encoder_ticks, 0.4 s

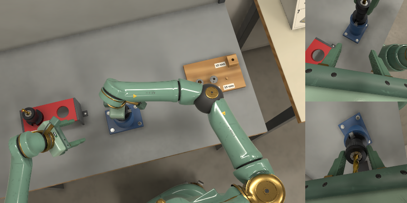R joints 90 10 -81 74 -138 117 144, 531 -23 1000, 1 0 -100, -86 51 0, 49. L joints 70 43 -53 93 -110 95 -75, 525 149 1042, 3 -64 -77, -100 -4 -1, 66. Torso joints 338. Camera 204 16 2240, 23 -12 -97, -50 -87 -1
3073,2159,1124,2888,478,3378,3690,49,2841,2542,1450,3104,800,3134,1199,66,338

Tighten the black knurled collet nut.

3078,2159,1125,2888,479,3384,3693,72,2841,2542,1450,3104,800,3134,1199,66,338
